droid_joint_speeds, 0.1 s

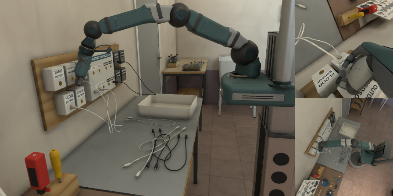R joints -22 53 49 52 -84, 750 240 353, 48 -45 -75, 1 86 -51, 1, tips 17 34 106, 18 57 108, 6 44 65. Torso joints 757. Base. Camera 173 1136 566, 28 -92 -28, -96 -28 -5

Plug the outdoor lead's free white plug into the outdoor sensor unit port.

[0.02, 0.07, -0.17, 0.09, -0.01, 1.00, 0.000, 0.000, 0.000, 0.000, 0.000, 0.000, 0.000, 0.000, 0.000, -0.001, 0.000, 0.000, 0.00]
